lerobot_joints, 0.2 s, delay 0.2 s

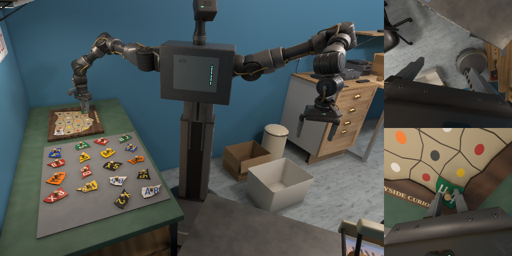R joints 79 128 -128 75 -46 18 -123, -108 -766 34, 0 0 -100, -25 -97 0, 30. L joints -13 118 6 120 -69 19 129, 360 522 257, 0 0 -100, 0 -100 0, 110. Torso joints 794. Base. Camera 1286 155 718, -88 -12 -46, -16 99 4
{"right_j1.pos": 78.7, "right_j2.pos": 127.8, "right_j3.pos": -127.8, "right_j4.pos": 75.1, "right_j5.pos": -45.5, "right_j6.pos": 17.6, "right_j7.pos": -123.4, "right_grip.pos": 27, "left_j1.pos": -12.7, "left_j2.pos": 117.7, "left_j3.pos": 6.1, "left_j4.pos": 120.5, "left_j5.pos": -69.0, "left_j6.pos": 19.1, "left_j7.pos": 128.7, "left_grip.pos": 100, "t1.pos": 793.8, "forward.pos": 0.0, "left.pos": 0.0, "turn_left.pos": 0.0}

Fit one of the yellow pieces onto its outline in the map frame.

{"right_j1.pos": 75.4, "right_j2.pos": 129.0, "right_j3.pos": -123.7, "right_j4.pos": 78.0, "right_j5.pos": -46.9, "right_j6.pos": 17.5, "right_j7.pos": -121.5, "right_grip.pos": 27, "left_j1.pos": -12.6, "left_j2.pos": 117.7, "left_j3.pos": 6.1, "left_j4.pos": 120.4, "left_j5.pos": -69.0, "left_j6.pos": 19.1, "left_j7.pos": 128.6, "left_grip.pos": 100, "t1.pos": 793.8, "forward.pos": 0.0, "left.pos": 0.0, "turn_left.pos": 0.0}
